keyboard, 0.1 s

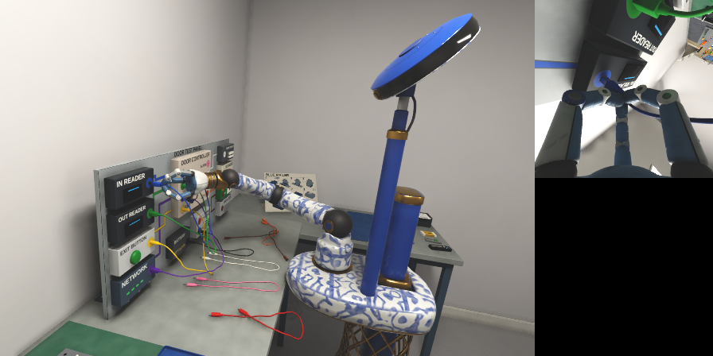R -314 263 868, -77 -2 -64, 64 -4 -77, 0, tips 0 -9 130, 8 1 135, -8 1 135. Base. Camera 663, 2 24 97, 100 -8 0

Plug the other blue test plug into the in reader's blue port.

> a2 r1 s1 z14
